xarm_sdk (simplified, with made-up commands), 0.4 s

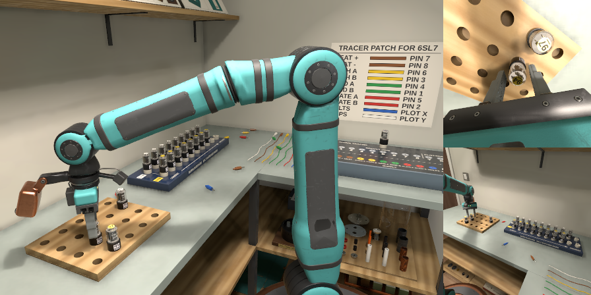R 632 85 64, 0 0 -100, -43 90 0, 43. Base. Camera 227 745 514, 11 -94 -33, -99 -11 -2
arm.set_servo_cartesian([631.6, 84.8, 64.5, -179.8, 0.1, -154.5])
arm.set_gripper_position(329)
base.move(0.0, 0.0, 0.0)

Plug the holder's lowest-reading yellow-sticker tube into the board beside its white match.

arm.set_servo_cartesian([630.2, 84.8, 61.6, -179.8, 0.1, -154.5])
arm.set_gripper_position(19)
